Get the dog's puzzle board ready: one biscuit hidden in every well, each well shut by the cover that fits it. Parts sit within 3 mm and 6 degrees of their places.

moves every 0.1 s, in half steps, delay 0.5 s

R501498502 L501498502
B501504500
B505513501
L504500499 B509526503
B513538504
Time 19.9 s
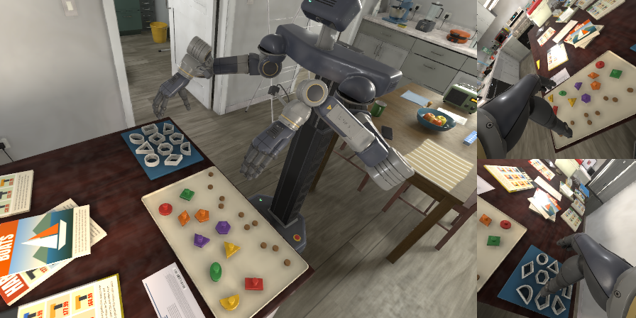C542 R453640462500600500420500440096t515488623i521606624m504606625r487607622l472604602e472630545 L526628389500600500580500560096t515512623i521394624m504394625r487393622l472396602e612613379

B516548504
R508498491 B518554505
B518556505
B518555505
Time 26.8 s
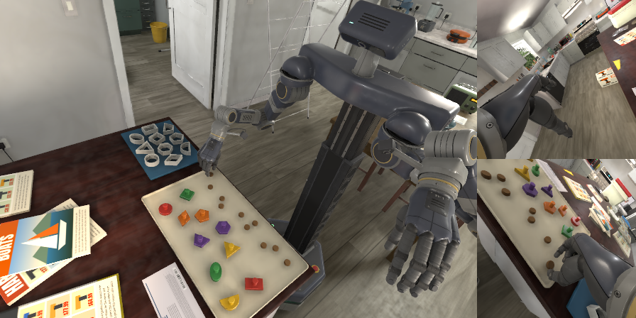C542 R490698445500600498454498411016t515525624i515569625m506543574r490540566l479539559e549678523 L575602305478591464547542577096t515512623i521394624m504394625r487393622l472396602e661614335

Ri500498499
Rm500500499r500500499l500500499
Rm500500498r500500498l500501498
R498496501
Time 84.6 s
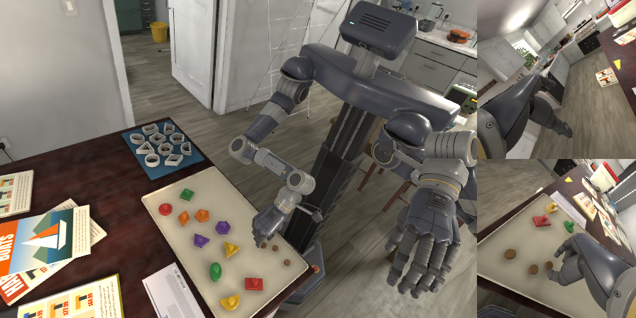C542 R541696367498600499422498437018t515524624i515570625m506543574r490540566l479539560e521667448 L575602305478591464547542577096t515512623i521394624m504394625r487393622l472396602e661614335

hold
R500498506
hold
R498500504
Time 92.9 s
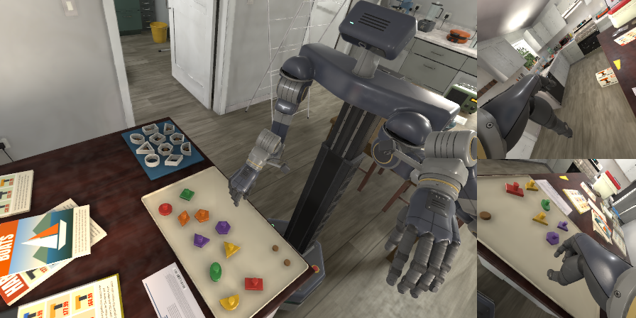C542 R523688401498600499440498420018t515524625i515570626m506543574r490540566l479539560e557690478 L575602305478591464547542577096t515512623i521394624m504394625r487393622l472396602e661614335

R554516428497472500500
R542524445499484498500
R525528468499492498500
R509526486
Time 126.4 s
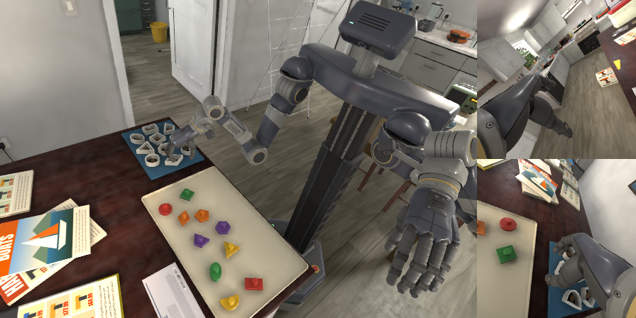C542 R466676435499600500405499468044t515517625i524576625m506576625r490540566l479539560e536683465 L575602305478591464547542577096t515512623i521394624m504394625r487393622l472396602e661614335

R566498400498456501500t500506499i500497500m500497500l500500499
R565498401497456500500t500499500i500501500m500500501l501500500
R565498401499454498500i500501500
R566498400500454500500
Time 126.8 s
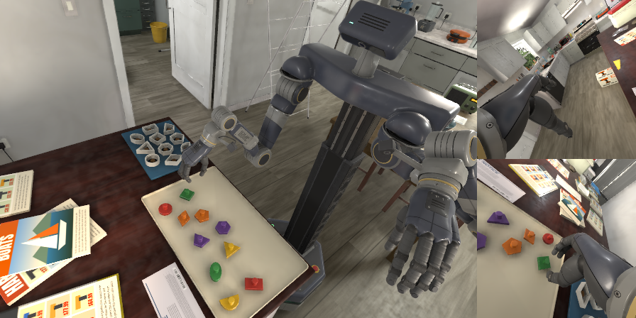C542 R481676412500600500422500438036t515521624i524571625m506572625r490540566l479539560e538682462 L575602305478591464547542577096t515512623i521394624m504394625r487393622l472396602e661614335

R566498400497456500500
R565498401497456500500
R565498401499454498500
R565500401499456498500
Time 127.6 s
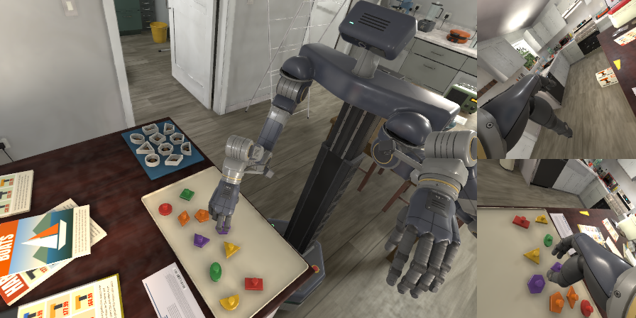C542 R511676366500600501481501402035t515522624i524571625m506571626r490540566l479539559e536674445 L575602305478591464547542577096t515512623i521394624m504394625r487393622l472396602e661614335

R538550443497488500500
R520552469497494500500
R506542489
R500524500
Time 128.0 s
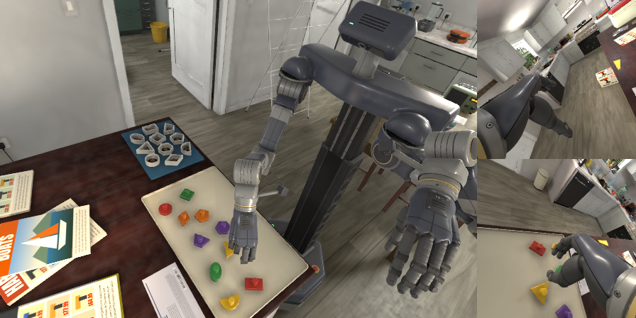C542 R523678346500600501506501400035t515522624i524571625m506571626r490540566l479539559e537667436 L575602305478591464547542577096t515512623i521394624m504394625r487393622l472396602e661614335

R500510503
hold
hold
hold
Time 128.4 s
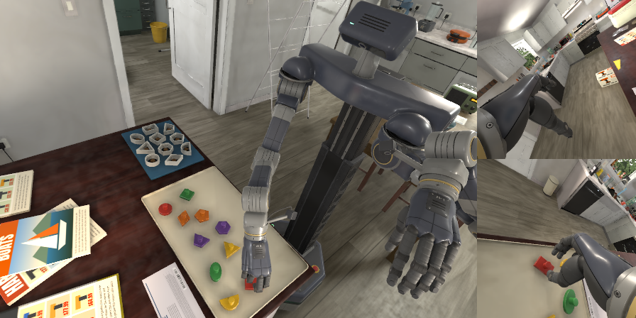C542 R531688334500600501514501401035t515522624i524571625m506571626r490540566l479539559e540663430 L575602305478591464547542577096t515512623i521394624m504394625r487393622l472396602e661614335

hold
hold
R498496507
hold
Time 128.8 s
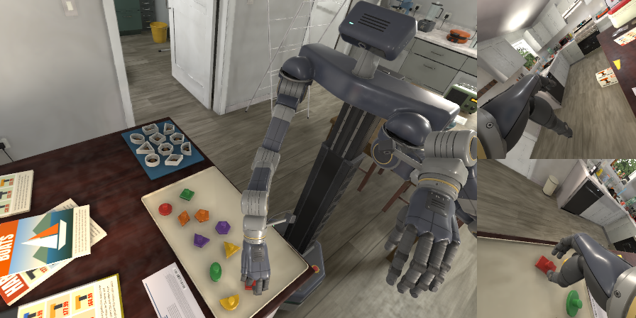C542 R531691334500600500514500401035t515522624i524571625m506571626r490540566l479539559e541664431 L575602305478591464547542577096t515512623i521394624m504394625r487393622l472396602e661614335

hold
hold
R501516502t500504500i500495500m500494500
R503532500
R503528503t500504500i500495500
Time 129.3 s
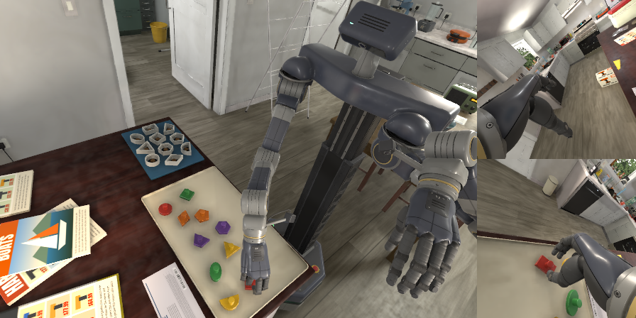C542 R531690334500600500514500401035t515522624i524571625m506571626r490540566l479539559e541664431 L575602305478591464547542577096t515512623i521394624m504394625r487393622l472396602e661614335

R501516504t500503500i500495500m500494499
Rt500503500i500495500m500494500
Rt500503500i500495500
Rt500504500i500495500m500495500
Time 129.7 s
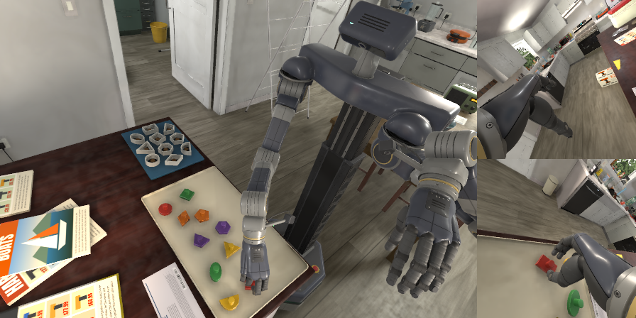C542 R531694334500600500514500401028t515524624i524568625m506567626r490540566l479539559e541665432 L575602305478591464547542577096t515512623i521394624m504394625r487393622l472396602e661614335

Ri500495500m500495500
Rt499504500i500495500
Rt499504500
Rt500503499m500498499
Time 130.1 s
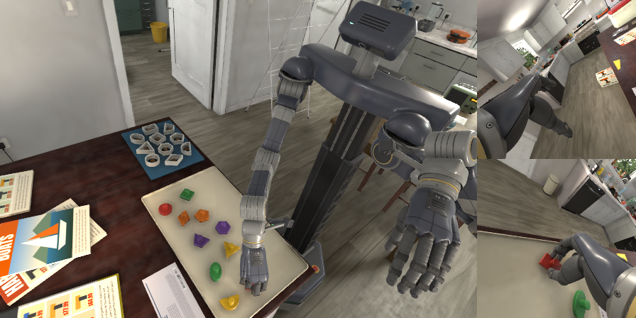C542 R531696334500600500514500401020t515527624i524563625m506561625r490540566l479539559e541665432 L575602305478591464547542577096t515512623i521394624m504394625r487393622l472396602e661614335

R500496503t501511497i499495498m500494497r500501498l500501498
R500486503t502518494i498492496m500491495r500500497l500500497
R498470507t502520493i498491496m499490495
R487452522500504500500t502520493i498490496m499489495r500500497l501500497
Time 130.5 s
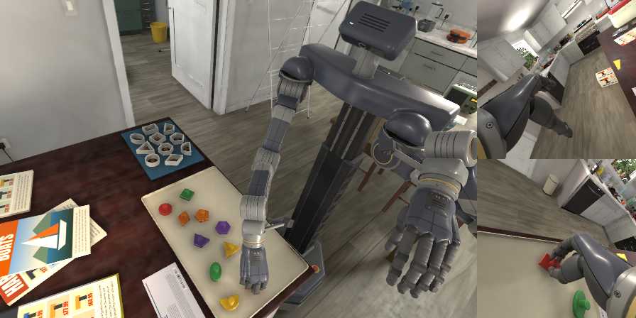C542 R531696334500600500514500401012t515530624i524557626m506557626r490540566l479539559e541665432 L575602305478591464547542577096t515512623i521394624m504394625r487393622l472396602e661614335

R475440541500508500500r500500497
R459446568499514498500l501501498
R444460591500520500500r499500497l500500498
R434478603500528500500
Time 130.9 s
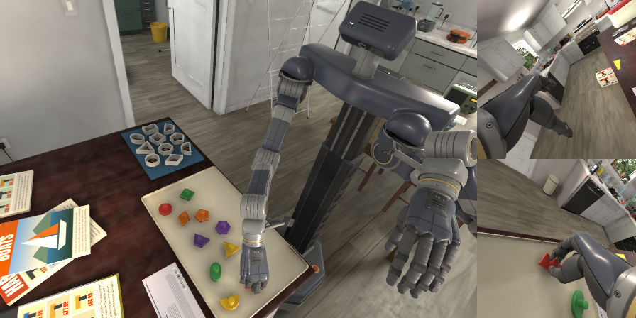C542 R531693334500600500514500401009t516532624i524556625m506556625r491540563l479539557e541665432 L575602305478591464547542577096t515512623i521394624m504394625r487393622l472396602e661614335

R432490607502534499500r500501497l500500498
R432498607502540499500
R432500607502546499500
R432500607503550500500r499501499l500501499
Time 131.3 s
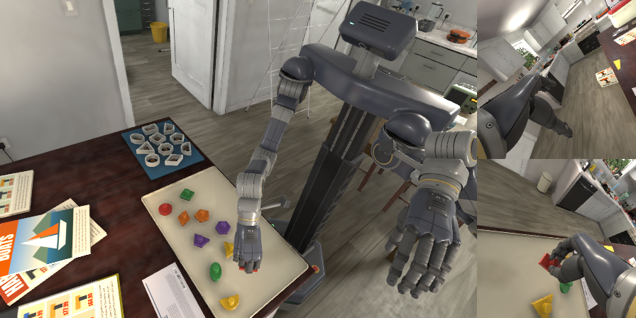C542 R523683345500600499506499400008t516533624i524556625m506555625r491540560l480540555e539667435 L575602305478591464547542577096t515512623i521394624m504394625r487393622l472396602e661614335

R432500607503554500500
R429500607500554500500
R429500607500554500500r500501499l500501499
R432500607503554500500
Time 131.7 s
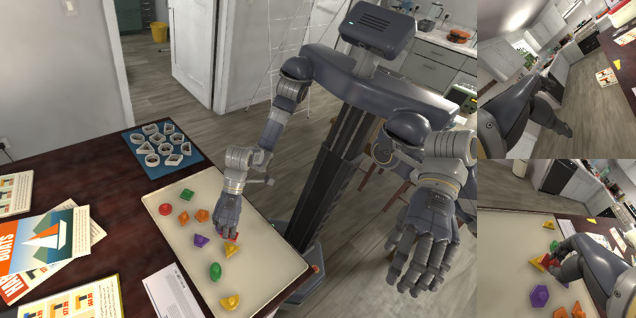C542 R506681371500600499473499404008t516533624i524556625m506555625r491541557l479540552e538678451 L575602305478591464547542577096t515512623i521394624m504394625r487393622l472396602e661614335

R432500607503554500500
R432500607500554500500
R431500606500552500500
R431500606500552500500
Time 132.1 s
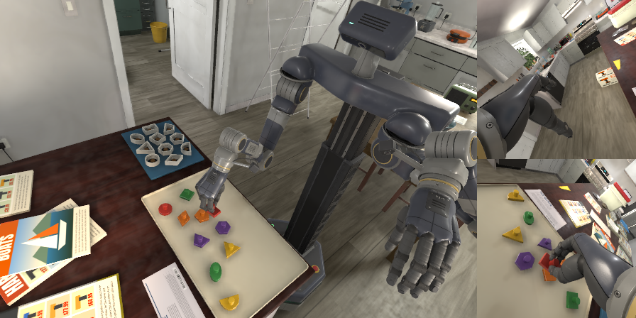C542 R493681391500600499441499419008t516533624i524556625m506555625r490541557l479541552e540682458 L575602305478591464547542577096t515512623i521394624m504394625r487393622l472396602e661614335

R432500607501554502500
R432500607503554500500
R432500605502554499500
R432500605500552500500
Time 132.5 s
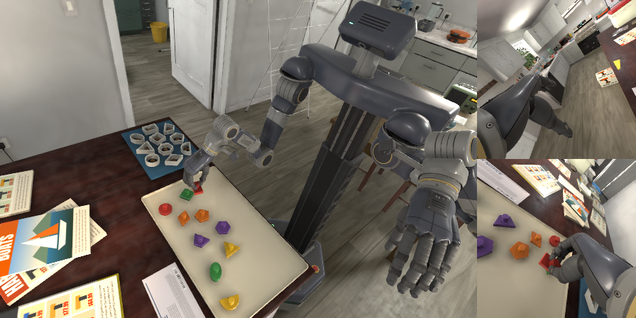C542 R477681414500600499413500450008t516533624i524556625m506555625r490542556l478541551e541684464 L575602305478591464547542577096t515512623i521394624m504394625r487393622l472396602e661614335

R431498606501552502500
R433498606501554502500
R432498605501552502500
R432500605501550502500
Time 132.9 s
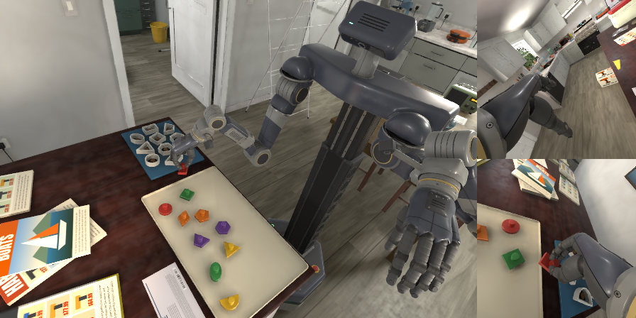C542 R460681441501600500400501495008t516533624i524556625m506555625r490542556l478541551e537683465 L575602305478591464547542577096t515512623i521394624m504394625r487393622l472396602e661614335

R432500605500546500500
R432498605500540500500
R432498605501534502500
R432502605501528502500
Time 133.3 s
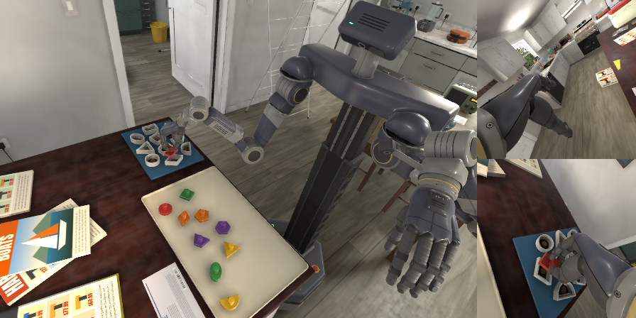C542 R444681464500600500406500535008t516533624i524556625m506555625r490542556l478541551e528679465 L575602305478591464547542577096t515512623i521394624m504394625r487393622l472396602e661614335

R435506602501520502500
R443512587500514503500
R454518569500508503500
R472522543
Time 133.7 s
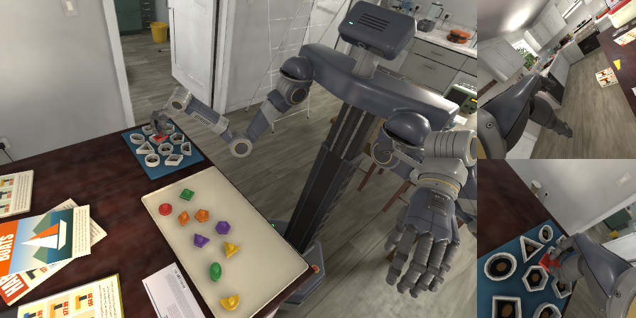C542 R431681484501600499420501560008t516533624i524556625m506555625r490542556l478541551e518674467 L575602305478591464547542577096t515512623i521394624m504394625r487393622l472396602e661614335

R487522519501500502500
R498514504
hold
hold
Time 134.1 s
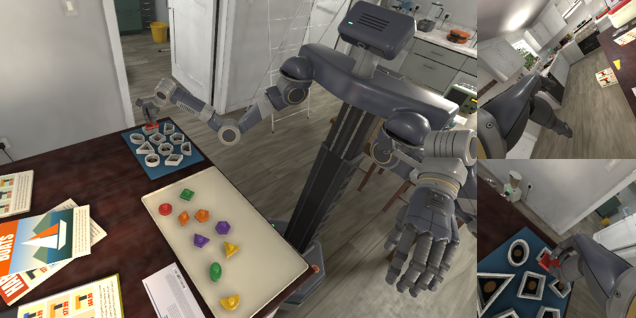C542 R416684506501600499430501572008t516533624i524556625m506555625r490542556l478541551e505663475 L575602305478591464547542577096t515512623i521394624m504394625r487393622l472396602e661614335

hold
hold
hold
hold
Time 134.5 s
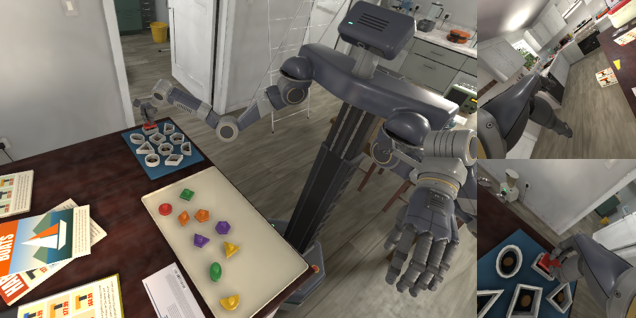C542 R414687509500600500430500572008t516533624i524556625m506555625r490542556l478541551e505663476 L575602305478591464547542577096t515512623i521394624m504394625r487393622l472396602e661614335

R502500499
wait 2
R503498500
hold
R504500502500498500500
R503504503500496500500
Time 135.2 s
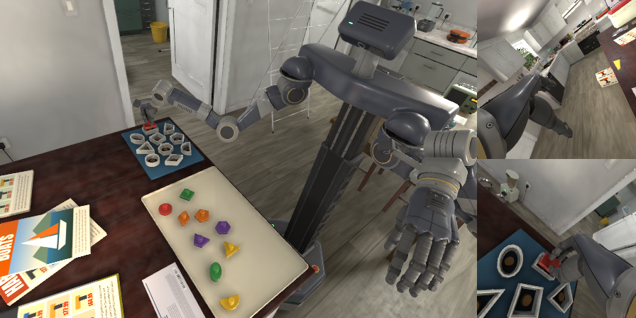C542 R414688509500600500430500572008t516533624i524556625m506555625r490542556l478541551e505663476 L575602305478591464547542577096t515512623i521394624m504394625r487393622l472396602e661614335

R503510503
R503514503500498500500
R501514502
R501510502
R503506500
hold
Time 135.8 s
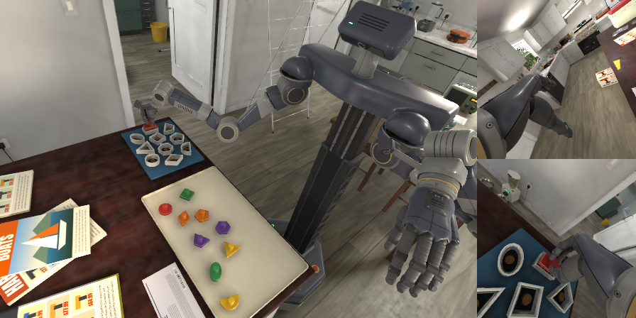C542 R414689509500600500429500570008t516533624i524556625m506555625r490542556l478541551e506664476 L575602305478591464547542577096t515512623i521394624m504394625r487393622l472396602e661614335

hold
hold
hold
R501502502t501515495i498492497m500493497r500501500
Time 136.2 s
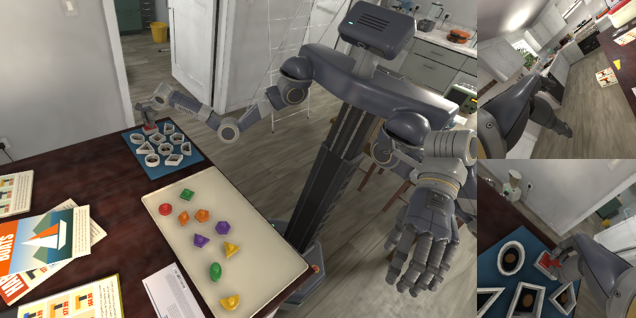C542 R414691509500600500428500570008t516533624i524556625m506555625r490542556l478541551e506665476 L575602305478591464547542577096t515512623i521394624m504394625r487393622l472396602e661614335

Rt500505499i499497499m500498499
Rt500499500i500501500m500501500r500499500
Rt500498500i500502500m500502500r500499500
Rt500497500i500504500m500503500
Rt500496500i500505500m500504500
Rt500489500i500515500m500517500r500500503l500500503
Rt500492500i501517500m500519500r500499503l500499503
Rt500496500i500516500m500518499r500499507l501498506
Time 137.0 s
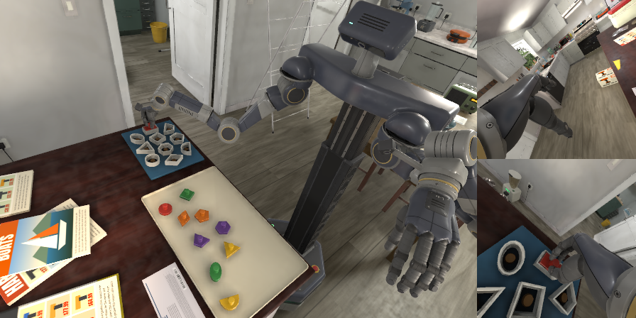C542 R414691509500600500428500570010t516531624i524557625m506556625r490542556l478541551e507665476 L575602305478591464547542577096t515512623i521394624m504394625r487393622l472396602e661614335

Ri499506500m500505500l500499503
Ri499498501m501497501l500500503
Rr500500502l500500502
R503494500t499500500m500496500r500500502
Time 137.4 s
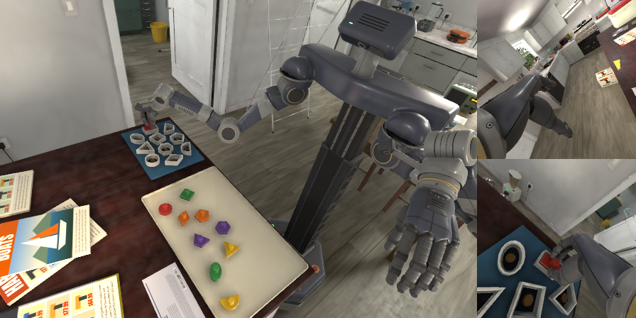C542 R414692509500600500428500570033t516522624i525570625m506570625r490541558l478541553e507665476 L575602305478591464547542577096t515512623i521394624m504394625r487393622l472396602e661614335

R503484500i500498500r500500502
R503472495l500500501
R515462471
R531460444
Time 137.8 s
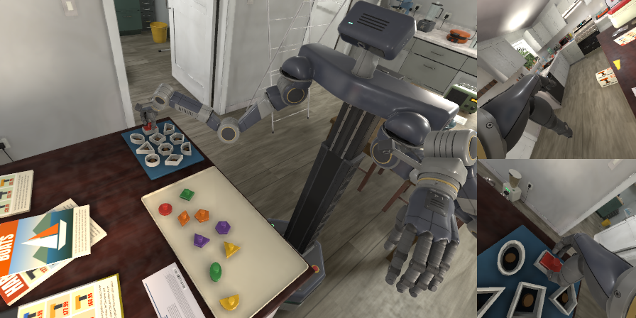C542 R414692509500600500428500570037t516522624i524575625m506575625r490541563l478540557e507665477 L575602305478591464547542577096t515512623i521394624m504394625r487393622l472396602e661614335

R547472417500498500500l501500501
R555486396
R558496388500498500500
R558500388500496500500
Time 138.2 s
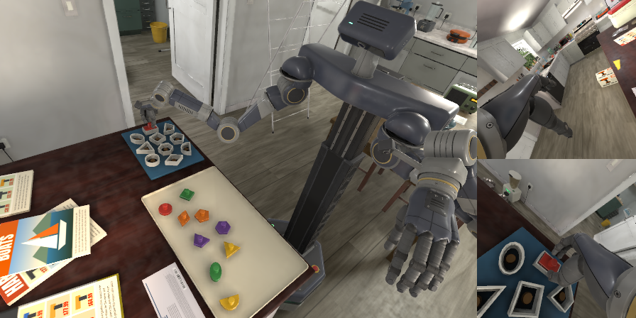C542 R415688507500600500428500570035t515522624i524572626m506572625r490540566l478540559e506664476 L575602305478591464547542577096t515512623i521394624m504394625r487393622l472396602e661614335

R560500389499496498500
R560500389499496498500
R558500388499494498500
R558500388
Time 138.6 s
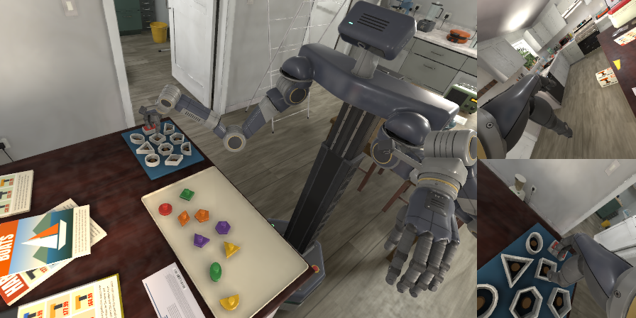C542 R427683484499600500427499569035t515522624i524572625m506572625r490541566l479540559e515670466 L575602305478591464547542577096t515512623i521394624m504394625r487393622l472396602e661614335

R558500388499496498500
R557500389500494500500
R557498389
R557498389499496498500
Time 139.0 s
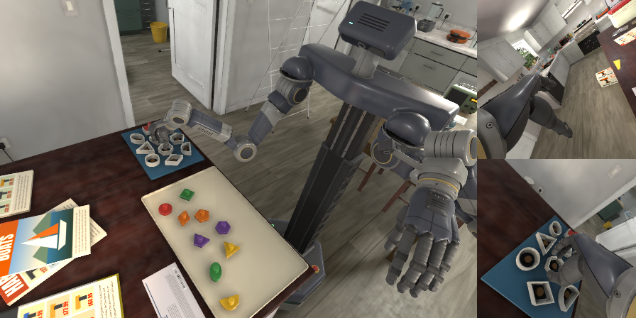C542 R438683462499600500425499566035t515522624i524572625m506572625r490541566l479540559e522674461 L575602305478591464547542577096t515512623i521394624m504394625r487393622l472396602e661614335

R557500389499494498500
R558500390499494498500
R558498390499496498500
R557498389500496500500
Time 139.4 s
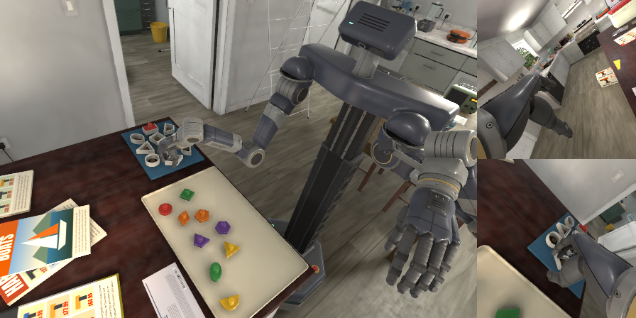C542 R451683437499600500423499564035t515522624i524572625m506572625r490541566l479540559e529675453 L575602305478591464547542577096t515512623i521394624m504394625r487393622l472396602e661614335

R557500389500496500500
R557498392499496498500
R557500392499496498500
R555504396
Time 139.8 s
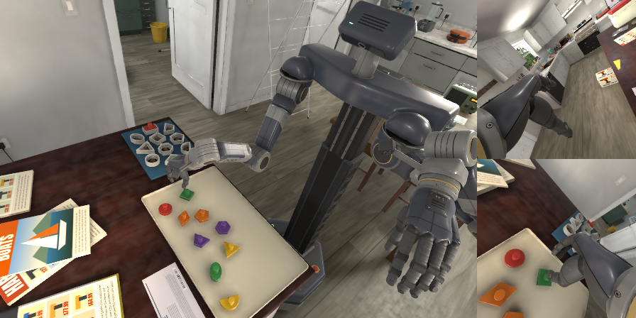C542 R464683411500600500421500561035t515522624i524572625m506572625r490541566l479540559e533672445 L575602305478591464547542577096t515512623i521394624m504394625r487393622l472396602e661614335

R547516411497498500500
R537530433
R519534464
R505530490
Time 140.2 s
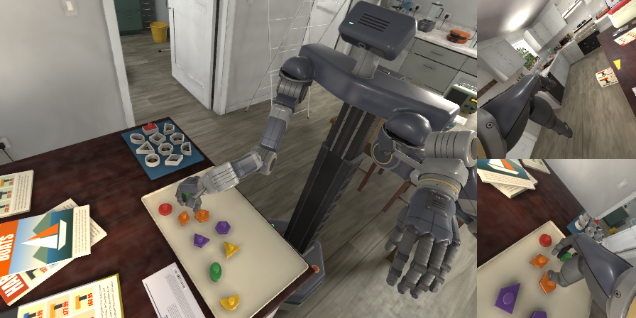C542 R479683383500600501419500558035t515522624i524572625m506572625r490541566l479540559e538661430 L575602305478591464547542577096t515512623i521394624m504394625r487393622l472396602e661614335

R500518503
R501504504500498500500
hold
hold
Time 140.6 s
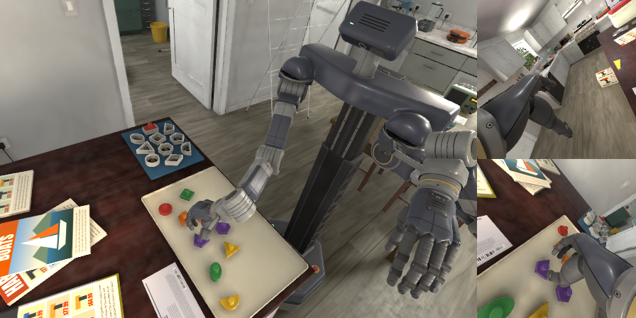C542 R487687368500600500418500558035t515522624i524572625m506572625r490541566l479540559e541653423 L575602305478591464547542577096t515512623i521394624m504394625r487393622l472396602e661614335

hold
hold
R498500507
hold
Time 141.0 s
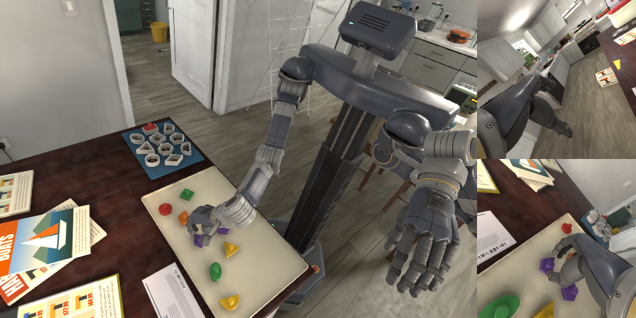C542 R487691367500600500418500557035t515522624i524572625m506572625r490541566l479540559e542653423 L575602305478591464547542577096t515512623i521394624m504394625r487393622l472396602e661614335

R500498506
hold
hold
hold
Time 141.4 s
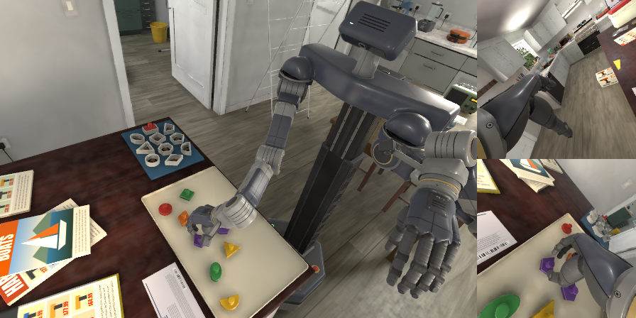C542 R487691367500600500418500557035t515522624i524572625m506572625r490541566l479540559e542653423 L575602305478591464547542577096t515512623i521394624m504394625r487393622l472396602e661614335

R501516504t500504500i500495500m500496500
R501530504
R501526504t500504500i500495500m500496500
R501514504t500504500i500494500m500496500
Ri500494500m500496500
R500500503t500503500i500494500m500496500
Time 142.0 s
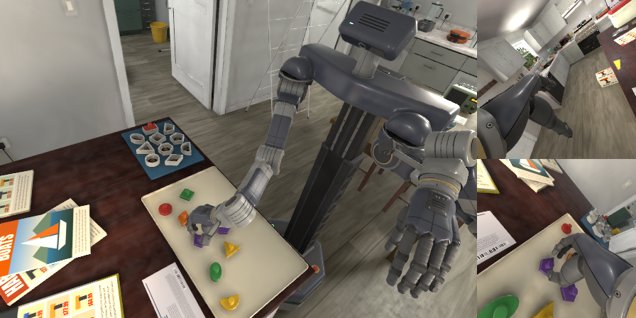C542 R487691367500600500418500557035t515522624i524572625m506572625r490541566l479540559e542654423 L575602305478591464547542577096t515512623i521394624m504394625r487393622l472396602e661614335

Rt500504500i500494500m500496500
Ri500494500m500496500
Rt500504500m500496500
Rt500499500m500496500
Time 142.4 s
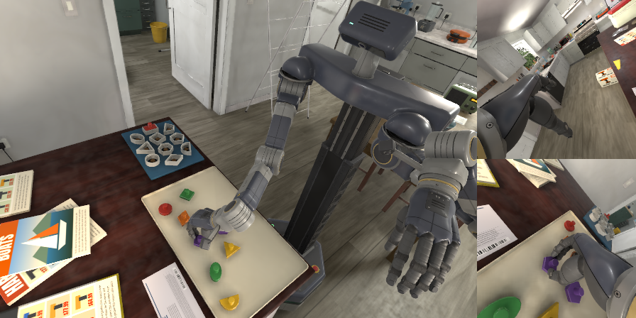C542 R487696368500600500418500557023t515527624i524564626m506566625r490541566l479540559e542655424 L575602305478591464547542577096t515512623i521394624m504394625r487393622l472396602e661614335

Ri500499499m500496500
R501496504t500505499i499496499m500499500
R501486504t501515496i498493498m500497498r500500498l500500498
R499472508t502521494i498490497m500494497r500500497
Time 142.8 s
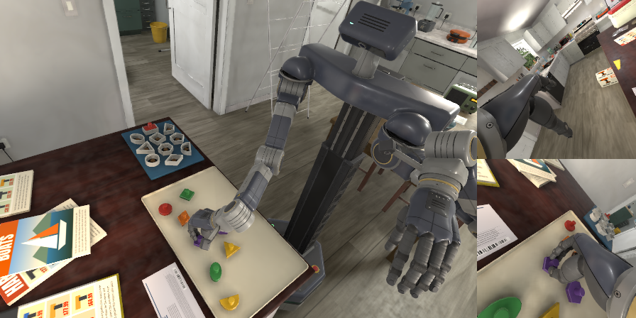C542 R487696367500600500418500557015t515530624i524558626m506562625r490541566l479540559e542655424 L575602305478591464547542577096t515512623i521394624m504394625r487393622l472396602e661614335

R493454525500496500500i498489496m500494496l501500497
R485446550500490500500i498487495m500492496r500500497
R473456579500480500500t502513496i498489496m500494497r500500497l501500498
R466468601500472500500t503517494i497488496m499493497l500500498
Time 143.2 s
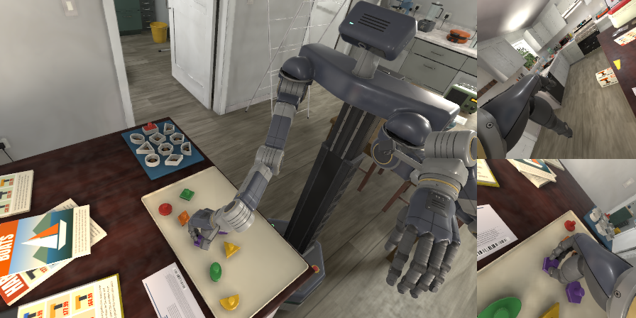C542 R487696368500600500418500557012t515531624i524557626m506558625r490541566l479540559e542655424 L575602305478591464547542577096t515512623i521394624m504394625r487393622l472396602e661614335

R463480612500464500500t504519493m499492496r500500497l500500498
R461490616500454500500t504520492i496488495m499491496l500500498e502564581
R461496619500448500500t504520493r500501497l500500498
R461498619501444502500i496487494l500501498
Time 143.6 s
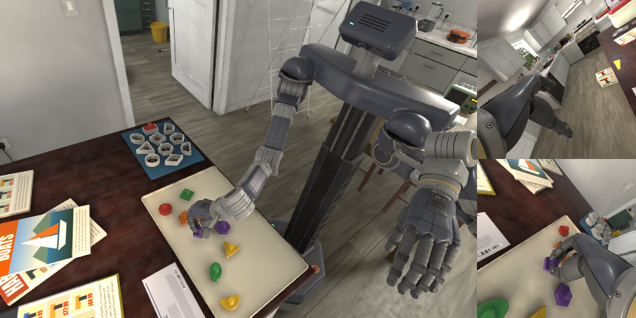C542 R485686375500600500415500552008t514534624i525556626m506558624r490540562l479540556e541662430 L575602305478591464547542577096t515512623i521394624m504394625r487393622l472396602e661614335

R460498618501442502500
R458498619500442500500i497487495m500492497r499501498l500501499
R458500619500442500500
R460500618501442502500
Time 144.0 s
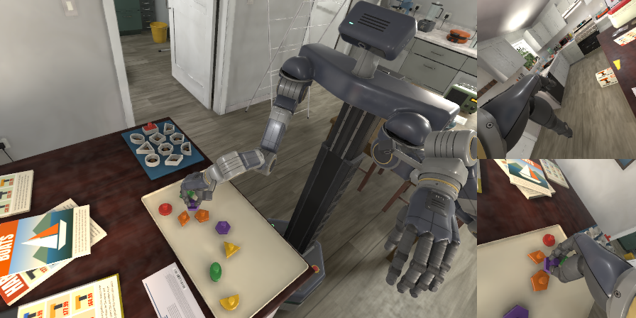C542 R476683399500600499403500524007t514534624i525556626m506557624r491540559l479540554e541677448 L575602305478591464547542577096t515512623i521394624m504394625r487393622l472396602e661614335

R461498619501442502500r500502499l500501499
R461498619500442500500
R461500616500442500500t505518494i496488495m500493497
R461500616500442500500
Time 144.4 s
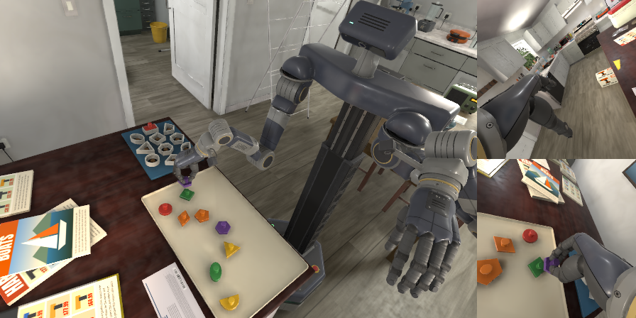C542 R466683425500600499402500480008t514534624i525556626m506557624r490542557l479541552e540684463 L575602305478591464547542577096t515512623i521394624m504394625r487393622l472396602e661614335

R460500618500442500500
R460498618501442502500
R461498619501444502500
R461500619500450500500
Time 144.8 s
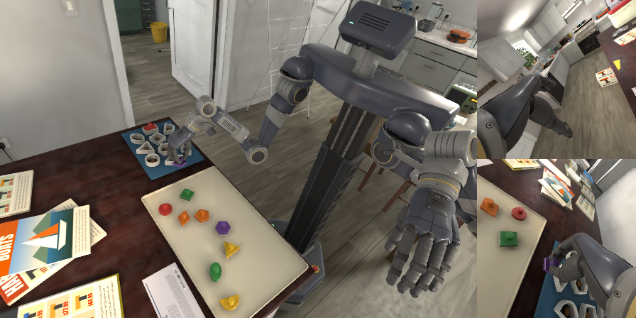C542 R457683451500600500420500440007t514534624i525555626m506557625r490543556l478542551e531682470 L575602305478591464547542577096t515512623i521394624m504394625r487393622l472396602e661614335

R461502616500460500500
R463504612501468502500
R468508600501478502500
R473512582501488502500
